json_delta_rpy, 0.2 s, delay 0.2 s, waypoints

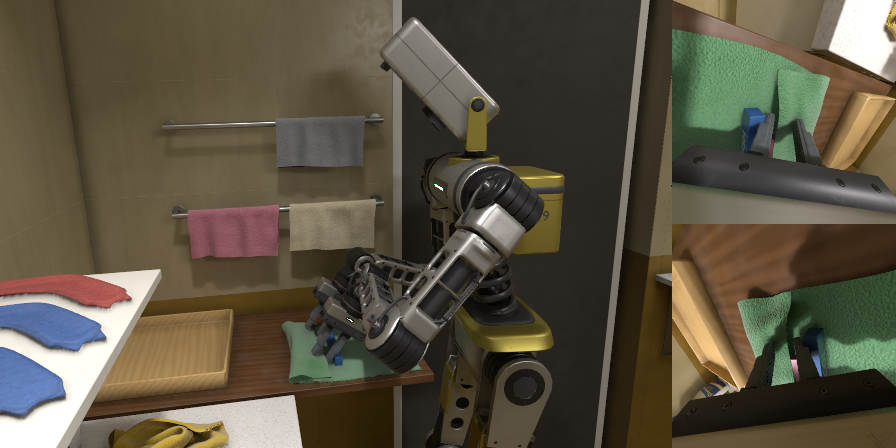R 397 -131 34, 58 8 -81, -80 -12 -59, 28. L 378 3 31, 57 8 -82, 81 12 58, 27. Base. Camera 361 1012 571, -2 -97 -23, -100 3 -3

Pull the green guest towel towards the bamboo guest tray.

{"right": {"position": {"x": -0.2, "y": 0.2, "z": 0.6}, "rotation": {"roll": 0.3, "pitch": 0.1, "yaw": 0.0}, "grip": 0.00}, "left": {"position": {"x": 0.0, "y": 0.4, "z": -0.2}, "rotation": {"roll": -0.3, "pitch": -0.3, "yaw": 0.0}, "grip": 0.00}, "base": {"forward": -0.6, "left": 0.0, "turn_left": 0.0}}
